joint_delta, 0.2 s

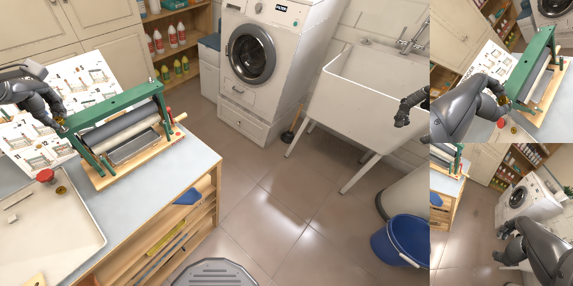R joints 96 98 -69 121 100 -76 5, 335 -397 1162, 0 0 -100, 94 34 0, 33, tips 15 23 125, 24 70 126, 6 71 126, -10 40 66, -21 39 60. L joints 41 73 -17 122 61 -93 46, 416 387 1110, 0 1 -100, -97 -23 0, 18, tips 15 -30 124, 24 -62 125, 6 -64 125, -10 -43 56, -22 -42 51. Torso joints 352. Base. Head 0 50. Camera 71 0 1439, 64 0 -77, 0 -100 0

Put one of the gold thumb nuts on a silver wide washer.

R500500500500500500500501t500500500r500500500l500500500 L493503501502499505503485t504473490i498514495m500512495r500500500l500500500 B500500500
